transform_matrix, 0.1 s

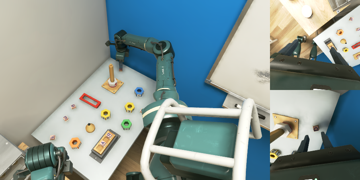R 176 -756 74, 1 1 -100, -24 -97 -1, 42. L 412 -67 304, 0 0 -100, 0 -100 0, 110. Base. Camera 221 101 1018, -9 -56 -82, -99 11 4
right matrix: 0.970 -0.244 0.006 0.176 -0.244 -0.970 0.012 -0.756 0.002 -0.013 -1.000 0.074; gripper: 0.042
left matrix: 1.000 0.000 0.001 0.412 0.000 -1.000 0.000 -0.067 0.001 0.000 -1.000 0.304; gripper: 0.110
base: 0.000 0.000 0.000

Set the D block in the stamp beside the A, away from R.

right matrix: 0.971 -0.240 0.004 0.185 -0.240 -0.971 0.000 -0.763 0.004 -0.001 -1.000 0.058
left matrix: 1.000 0.000 0.000 0.411 0.000 -1.000 0.000 -0.066 0.000 0.000 -1.000 0.304
